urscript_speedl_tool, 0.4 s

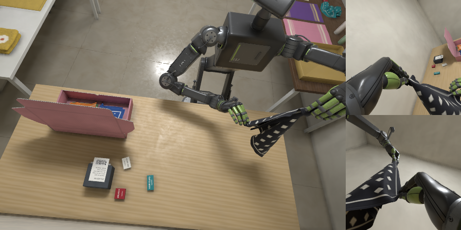R 406 760 338, 37 -11 -92, -3 -99 10, 0, tips 15 43 125, 21 53 126, 4 48 126, -13 47 121, -28 49 109. L 510 509 279, -42 87 -26, 74 49 45, 0, tips 16 -44 125, 23 -53 127, 4 -47 125, -13 -47 122, -27 -49 110. Base. Camera 1082, 9 90 42, 100 -10 0

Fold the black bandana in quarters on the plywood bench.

speedl(in_tool([-0.047, 0.008, -0.014, 0.50, -0.17, 0.04]), a=5) # right
rq_move(255) # right
set_thumb([0.000, 0.000, 0.000]) # right
set_index([0.000, 0.000, 0.000]) # right
set_middle([0.000, 0.000, 0.000]) # right
set_ring([0.000, 0.000, 0.000]) # right
set_little([0.000, 0.000, 0.000]) # right
speedl(in_tool([-0.013, 0.046, 0.031, -0.05, -0.15, -0.29]), a=5) # left
rq_move(255) # left
set_thumb([0.000, 0.000, 0.000]) # left
set_index([0.000, 0.000, 0.000]) # left
set_middle([0.000, 0.000, 0.000]) # left
set_ring([0.000, 0.000, 0.000]) # left
set_little([0.000, 0.000, 0.000]) # left
set_base([0.000, 0.000, 0.000])
